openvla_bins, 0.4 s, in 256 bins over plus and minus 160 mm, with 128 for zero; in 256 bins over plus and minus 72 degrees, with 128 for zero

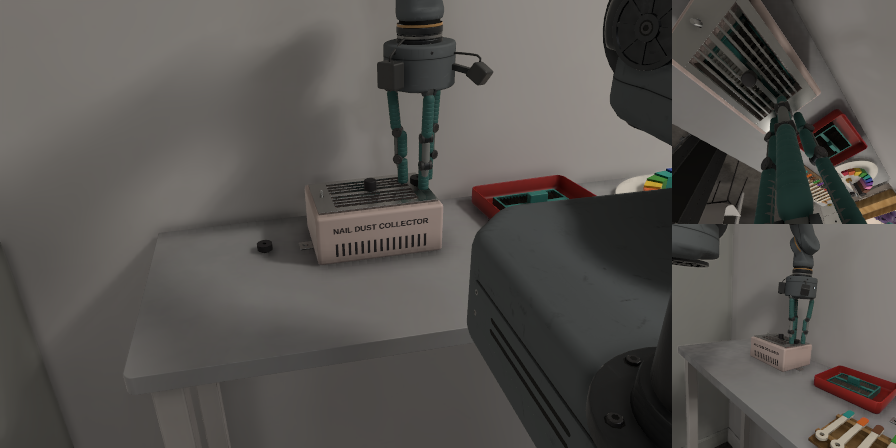R 126 -75 858, 5 90 44, -22 -42 88, 31. Camera 417, -5 -90 -44

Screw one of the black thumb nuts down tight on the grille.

128 128 128 124 54 92 61
